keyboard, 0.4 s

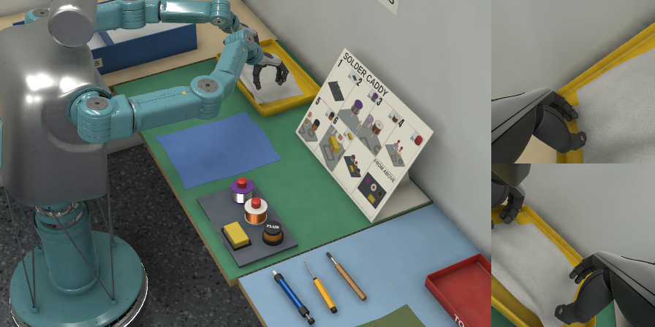R 69 1420 1943, 2 100 2, 89 -2 45, 55, tips 15 12 124, 21 82 125, 4 82 125. L -3 1449 2142, -3 100 -2, -74 -3 -67, 32, tips 16 -28 123, 21 -71 125, 4 -78 125. Base. Camera 1475, 0 67 74, 100 0 0

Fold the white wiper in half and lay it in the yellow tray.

R> x1 L> a4 s2 z22
